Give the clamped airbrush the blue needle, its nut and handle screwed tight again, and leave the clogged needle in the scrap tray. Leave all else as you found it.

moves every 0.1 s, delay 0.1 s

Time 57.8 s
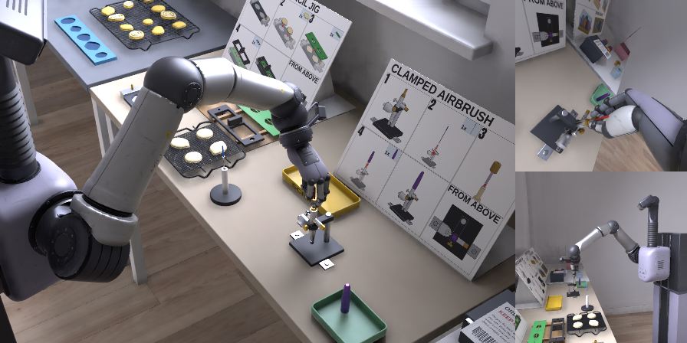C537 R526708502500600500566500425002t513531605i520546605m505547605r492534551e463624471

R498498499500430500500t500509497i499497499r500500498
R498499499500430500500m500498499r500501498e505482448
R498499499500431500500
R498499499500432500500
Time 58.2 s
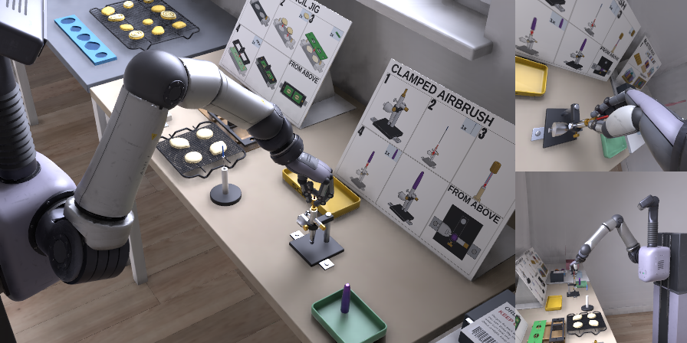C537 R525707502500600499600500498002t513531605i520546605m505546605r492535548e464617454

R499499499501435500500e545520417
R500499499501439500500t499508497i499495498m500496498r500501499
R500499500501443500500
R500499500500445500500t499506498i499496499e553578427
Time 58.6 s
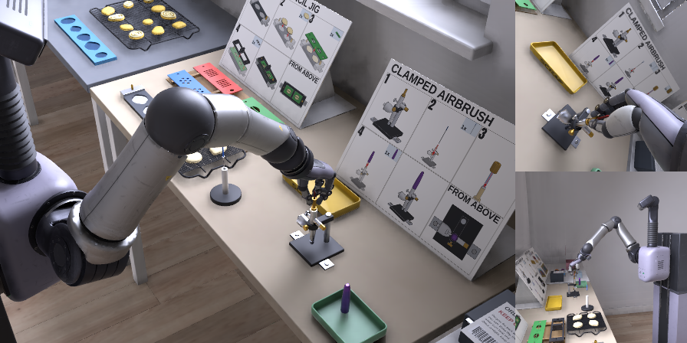C537 R525707501500600500573501568002t513532604i520546605m505548605r492536547e480628426

R500499500500445500500t500505498i499497499r500500501
R500499499501443500500t500506498i500498499
R500499498501440500500t501508497
R500499498501436500500t501510497
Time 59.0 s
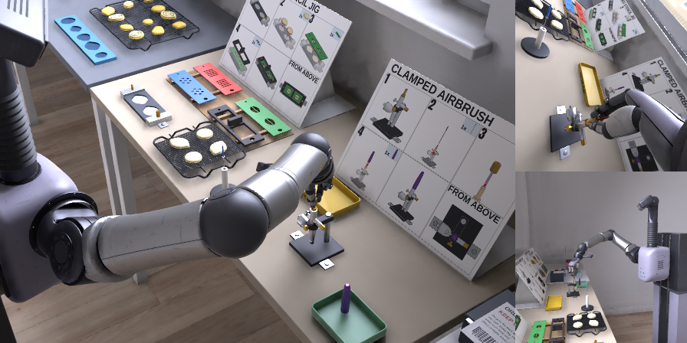C537 R525707501500600499516501599003t512531604i520545605m505547605r492536548e493651413

R500499499501433500500r500500499
R500498500501432500500t500506498
R499498501502437500500t500501500i499499500m500498500r500500499
R498499501502448501500t500498500i499500500m500500499r500500501
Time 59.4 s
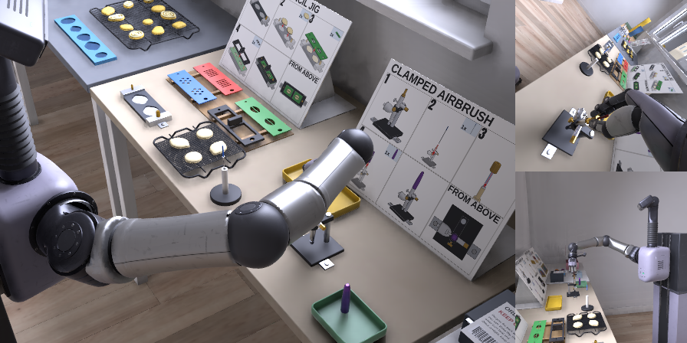C537 R526707501500600499442501582002t513533604i521547605m505548606r492536547e499657427

R498499501501480500500t499497500i500501500m500502500r500500501
R498499500500514500500t499496500i500503500m500503500
R498499499499542499500t499496500i500504500m500505500e493496461
R498499499500557500500t500497500
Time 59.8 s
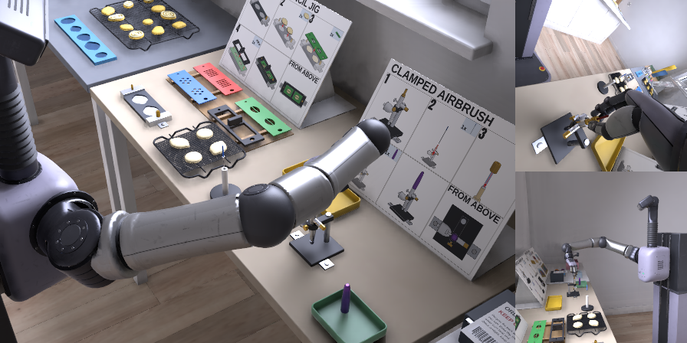C537 R526707501500600500429500571008t512529604i520549605m505550605r492536548e499657427

R498499500500563500500i500503500r500499503
R498498501501564500500t500499500r500498505
R497498502501562500500i500502500r500499504e481476475
R497498503502560500500t500499500r500499504e476458494
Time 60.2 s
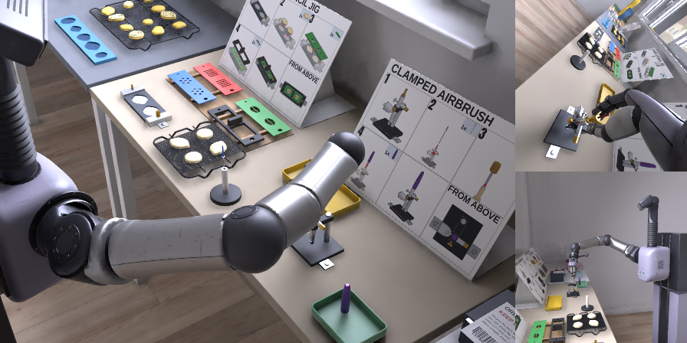C537 R526708501500600498495502600014t512526604i520552605m505553605r492534552e493651414

R497498503502557500500
R498498502501556500500r500500502
R499498500501556500500
R500498499501557500500r500500501e442435582
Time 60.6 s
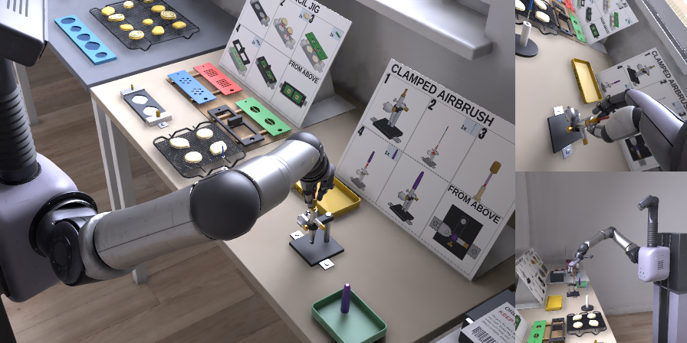C537 R525708502500600499558501581015t512526604i520553605m505553605r492534555e481628425

R500498499501559499500
R500498500501562499500
R501499501500565499500
R501499502500566499500
